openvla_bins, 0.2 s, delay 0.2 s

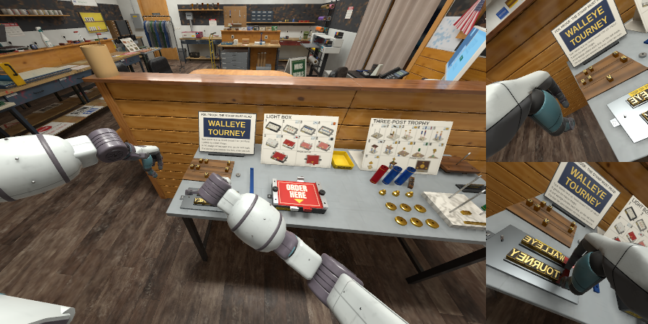R -94 174 762, 0 74 67, 15 -66 73, 7, tips 21 41 153, 23 79 154, 9 56 78. L -394 38 744, 0 75 66, -7 66 -75, 15, tips 21 -33 153, 23 -83 155, 9 -54 93. Base. Head 7 42. Camera 688, 0 -74 -67

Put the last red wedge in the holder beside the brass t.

127 132 127 128 128 128 0 128 128 128 128 128 128 128 128 128 128 128 128 128 128 128 32 128 128 128 128 128 128 128 128 128 128 128 128 128 128
